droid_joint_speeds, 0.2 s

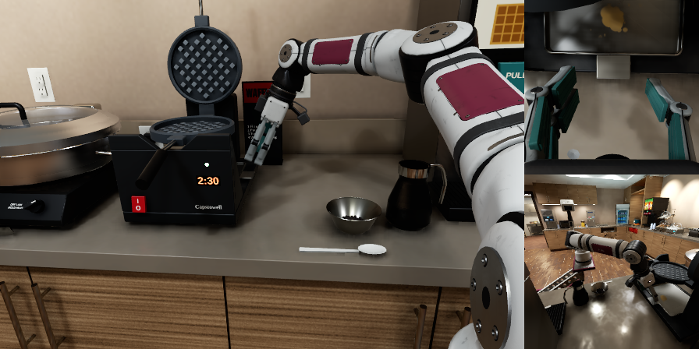R joints -82 -70 -108 55 -45 71 -51, 592 -652 109, 41 0 -91, 1 -100 1, 74. Torso joints 381. Camera 467 195 371, 13 -93 -35, -99 -12 -3

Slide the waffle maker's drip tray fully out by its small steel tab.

[-0.10, -0.19, -0.08, 0.01, -0.10, -0.20, 0.03, 0.38, 0.000]
